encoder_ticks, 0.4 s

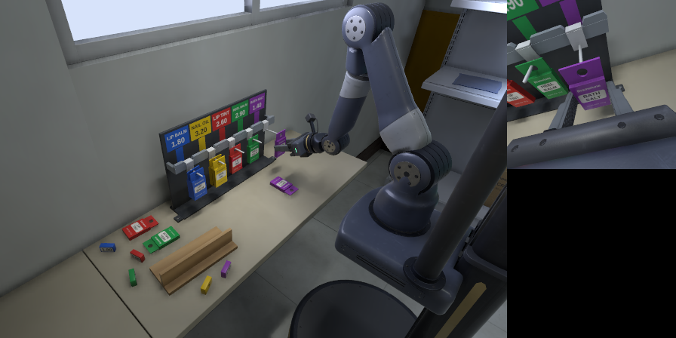R joints 9 44 127 -10 -54 2, 511 -39 140, 89 0 -45, 1 -100 0, 49. Torso joints 541. Base. Camera -53 747 737, 54 -60 -59, -73 -68 2
2150,2551,3492,1933,1428,2065,49,541,0,0,2048

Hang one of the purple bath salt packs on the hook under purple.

2143,2555,3469,1938,1447,2068,45,541,0,0,2048
